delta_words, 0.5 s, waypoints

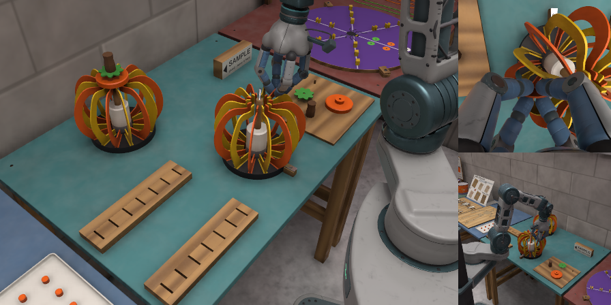R 117 584 842, -13 98 -15, -99 -14 -9, 11, tips 0 -15 157, 15 0 157, 0 15 157, -15 0 157. Base. Camera 748, 0 69 73, 100 -1 0

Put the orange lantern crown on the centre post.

R left 1 up 16 tipaway 0 open 6t500497500i503500500m500503500r497500500 B500500500
